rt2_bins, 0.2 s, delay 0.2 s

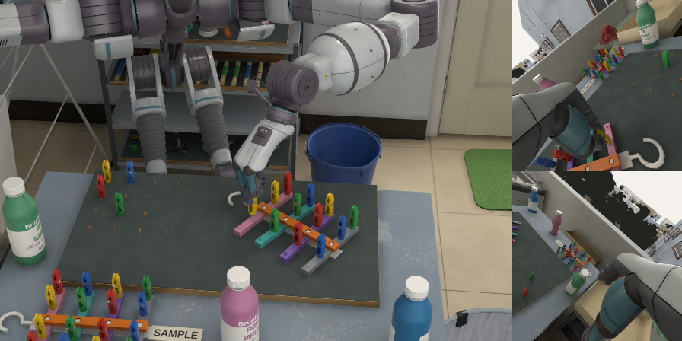R 550 -479 363, 0 0 -100, 100 0 0, 119, tips 21 -14 152, 30 130 154, 6 130 155. L 784 28 100, 4 -3 -100, -70 72 -5, 0, tips 22 -42 153, 25 -68 155, 9 -56 79. Camera 2087 -288 1240, -76 19 -63, 25 97 -1

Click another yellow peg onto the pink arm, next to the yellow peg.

0 128 128 128 128 128 128 0 128 128 128 128 128 128 128 128 128 129 128 128 128 125 128 254 128 128 128 128 128 128 128 128 128
